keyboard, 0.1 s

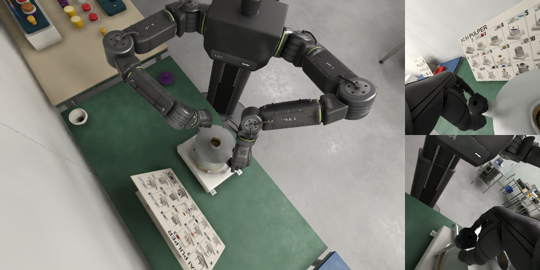R 55 820 368, 0 100 1, 89 0 45, 27, tips 13 12 104, 12 66 105, 5 36 62, -9 34 55, -18 33 50. L 174 818 209, 0 100 0, 15 0 99, 27, tips 12 -12 104, 13 -67 105, 5 -36 62, -8 -34 56, -18 -33 50. Base. Camera 1844, 7 93 36, 100 -7 0

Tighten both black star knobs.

-
